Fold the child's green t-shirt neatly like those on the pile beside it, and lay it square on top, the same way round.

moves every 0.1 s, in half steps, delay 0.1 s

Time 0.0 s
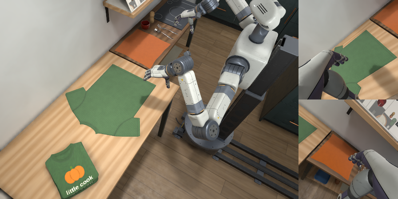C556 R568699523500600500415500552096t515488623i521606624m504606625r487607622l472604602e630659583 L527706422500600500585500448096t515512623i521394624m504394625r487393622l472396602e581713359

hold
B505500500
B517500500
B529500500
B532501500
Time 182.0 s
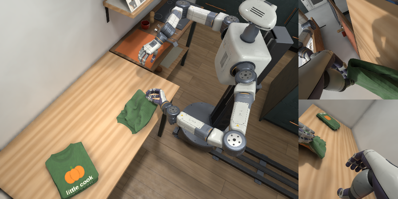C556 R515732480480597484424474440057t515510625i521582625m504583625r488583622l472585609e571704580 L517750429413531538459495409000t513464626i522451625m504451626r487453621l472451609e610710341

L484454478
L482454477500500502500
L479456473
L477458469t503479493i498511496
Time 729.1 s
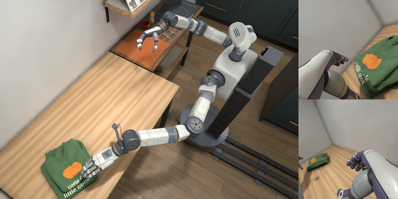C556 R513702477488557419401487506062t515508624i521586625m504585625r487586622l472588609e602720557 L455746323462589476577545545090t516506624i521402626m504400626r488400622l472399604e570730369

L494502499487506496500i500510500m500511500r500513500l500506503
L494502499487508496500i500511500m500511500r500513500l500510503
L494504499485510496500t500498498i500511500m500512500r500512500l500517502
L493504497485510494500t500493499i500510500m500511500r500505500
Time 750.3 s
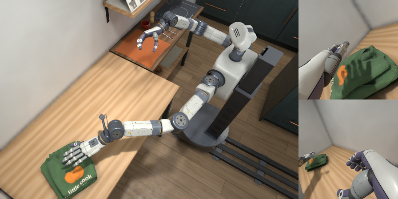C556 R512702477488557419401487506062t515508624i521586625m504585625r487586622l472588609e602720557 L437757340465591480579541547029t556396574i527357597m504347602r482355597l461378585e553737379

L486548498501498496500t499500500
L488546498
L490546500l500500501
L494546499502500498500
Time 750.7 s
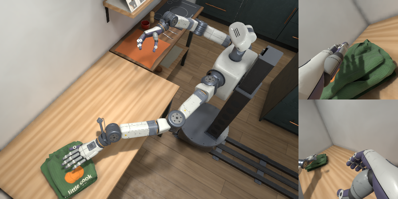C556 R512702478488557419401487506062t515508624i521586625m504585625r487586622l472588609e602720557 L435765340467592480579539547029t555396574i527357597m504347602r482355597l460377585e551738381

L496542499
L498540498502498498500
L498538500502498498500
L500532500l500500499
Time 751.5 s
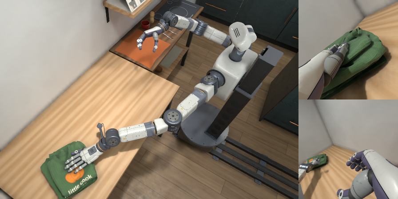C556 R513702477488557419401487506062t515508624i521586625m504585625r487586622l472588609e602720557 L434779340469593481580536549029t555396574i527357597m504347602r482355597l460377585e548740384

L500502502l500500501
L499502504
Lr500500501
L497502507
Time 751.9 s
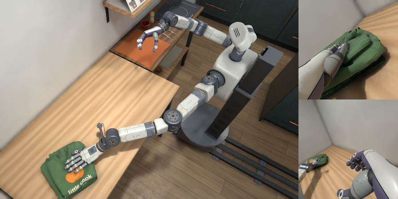C556 R513702477488557419401487506062t515508624i521586625m504585625r487586622l472588609e602720557 L434779340469593481580536549030t555396574i527357597m504347602r482354597l460377585e548740384

L499502506
L499502508r500501501
L499500506502502500500r500501501
L497500507r500501500
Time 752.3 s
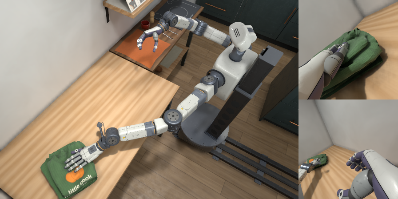C556 R513702477488557419401487506062t515508624i521586625m504585625r487586622l472588609e602720557 L434779342469593481580536549030t555396574i527357597m504347602r482355598l460377585e548740383

L497500509
L499502508
L499502506
L499502504
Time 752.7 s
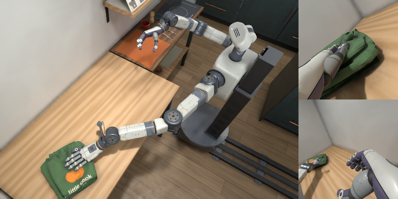C556 R513702477488557419401487506062t515508624i521586625m504585625r487586622l472588609e602720557 L434779343469593482580536548030t555396574i527357597m504347602r482356597l460377585e549740383

L499500504500502500500
L499500504
hold
hold
hold
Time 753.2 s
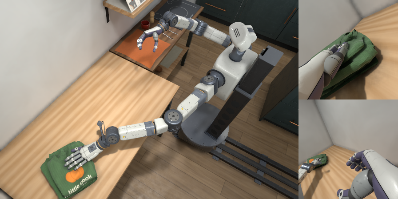C556 R513702477488557419401487506062t515508624i521586625m504585625r487586622l472588609e602720557 L434779344469593482580536548030t555396574i527357597m504347602r482356597l460377585e549739383

hold
L500490500
L498478500
L498468500
L498464500
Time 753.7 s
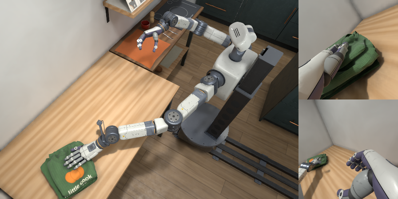C556 R513702477488557419401487506062t515508624i521586625m504585625r487586622l472588609e602720557 L433776344469593482580536547029t555396574i527357597m504347602r482356597l460377585e549739383

L502460500
L504458499498502500500
L508456499
L510454500
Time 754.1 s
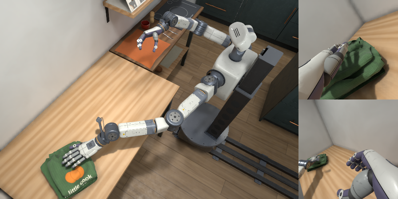C556 R513702477488557419401487506062t515508624i521586625m504585625r487586622l472588609e602720557 L434768344469593482581536547029t555396574i527357597m504347602r482356597l460377585e549738383

L517454503
L523454502
L529456501
L531458503500502500500
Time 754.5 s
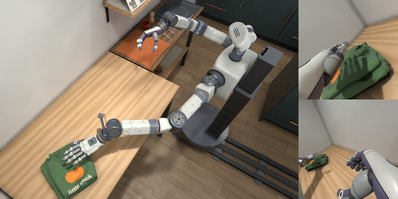C556 R513702477488557419401487506062t515508624i521586625m504585625r487586622l472588609e602720557 L438759344469593481581536546029t555396574i527357597m504347602r482356597l460377585e552737380

L535460504
L539460504e536496474
L541462503
L541466503500502500500
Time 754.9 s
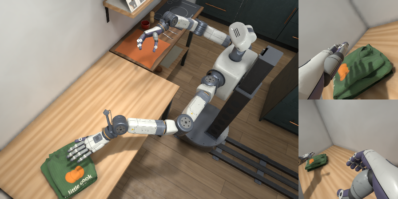C556 R513702477488557419401487506062t515508624i521586625m504585625r487586622l472588609e602720557 L446749345468593481581537546029t555396574i527357597m504347602r482356597l460377585e561735373

L541468503
L539470504
L535472504
L533476505
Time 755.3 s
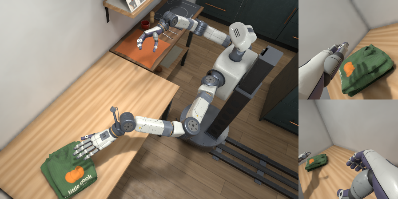C556 R513702477488557419401487506062t515508624i521586625m504585625r487586622l472588609e602720557 L454743346468593481581537545029t555396574i527357597m504347602r482356597l460377585e568734369

L529480503
L525484502
L514490502
L506496501500502500500
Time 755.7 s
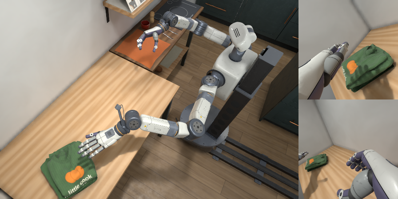C556 R513702477488557419401487506062t515508624i521586625m504585625r487586622l472588609e602720557 L459740346468593481581537545029t555396574i527357597m504347602r482356597l460377585e572733367

hold
L500500498500500500500
hold
L503500504
L510498509
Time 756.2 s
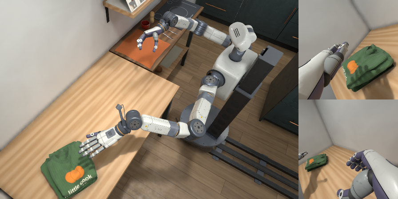C556 R513702477488557419401487506062t515508624i521586625m504585625r487586622l472588609e602720557 L459739346468593482581537545029t555396574i527357597m504347602r482356597l460377585e573733367

L518494513
L523490516502502498500
L525488518
L528488520
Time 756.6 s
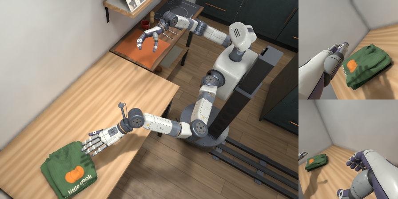C556 R513702477488557419401487506062t515508624i521586625m504585625r487586622l472588609e602720557 L463738349468593482582536544029t555396574i527357597m504347602r482356597l460377585e576733366

L530488521502500498500
L534488523
L535486527502502498500
L537486524502502498500
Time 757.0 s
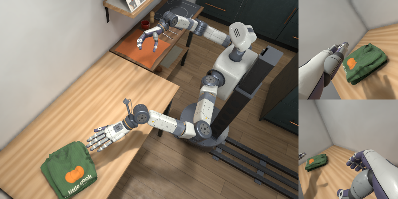C556 R513702477488557419401487506062t515508624i521586625m504585625r487586622l472588609e602720557 L469736353469594483582535544029t555396574i527357597m504347602r482356597l460377585e580732364

L535486525502502498500e519504495
L535488525502502498500e517504495
L535488525504502497500e517502495
L532486523e517498495
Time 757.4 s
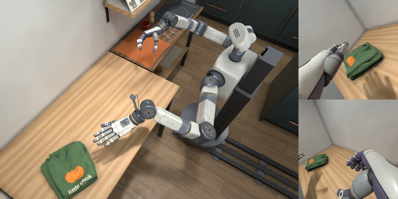C556 R512702477488557419401487506062t515508624i521586625m504585625r487586622l472588609e602720556 L477733359470594484584534543029t555396574i527357597m504347602r482356597l460377585e586732363

L530488521502500498500
L528490520
L525492516502502498500
L521492515502502498500
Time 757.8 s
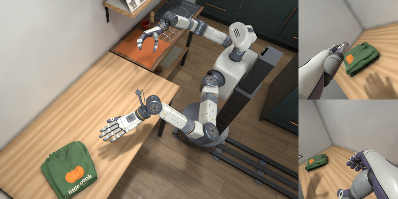C556 R513702477488557419401487506062t515508624i521586625m504585625r487586622l472588609e602720557 L483731363471595485584532544029t555396574i527357597m504347602r482356597l460377585e588732362

L514494510
hold
hold
L500502500
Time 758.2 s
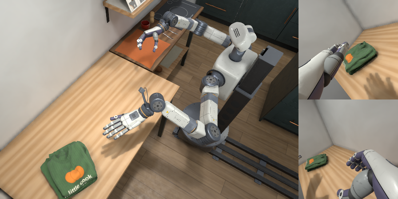C556 R513702478488557419401487506062t515508624i521586625m504585625r487586622l472588609e602720557 L486729365472595486585531543029t555396574i527357597m504347602r482356597l460377585e590732362

hold
hold
hold
hold
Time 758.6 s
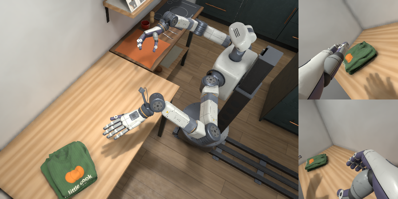C556 R513702477488557419401487506062t515508624i521586625m504585625r487586622l472588609e602720557 L486729365472595486585531543029t555396574i527357597m504347602r482356597l460377585e590732362

hold
hold
hold
hold
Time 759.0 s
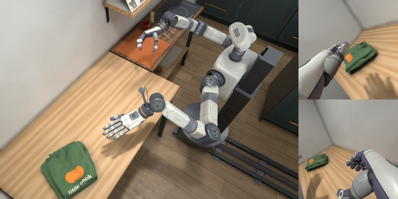C556 R513702477488557419401487506062t515508624i521586625m504585625r487586622l472588609e602720557 L486730365472595486585531543029t555396574i527357597m504347602r482356597l460377585e590732362

done
